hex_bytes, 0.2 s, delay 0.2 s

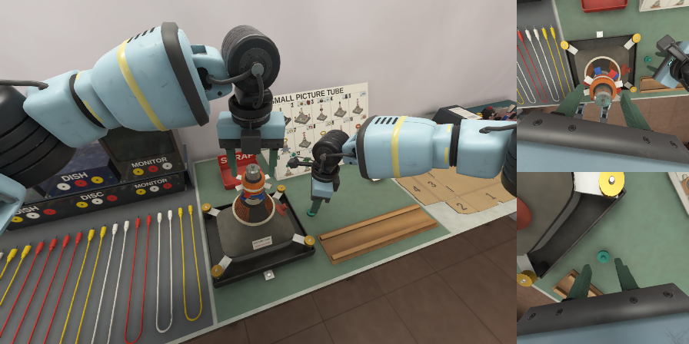R 172 497 375, 0 100 -1, 20 1 98, 43. L -11 288 302, 1 100 0, 100 -1 0, 67. Base. Head 0 44. Camera 556, 0 70 72, 100 0 0

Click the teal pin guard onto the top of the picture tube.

8008008008008008009CC73B6047197FE80675B652800800800800800
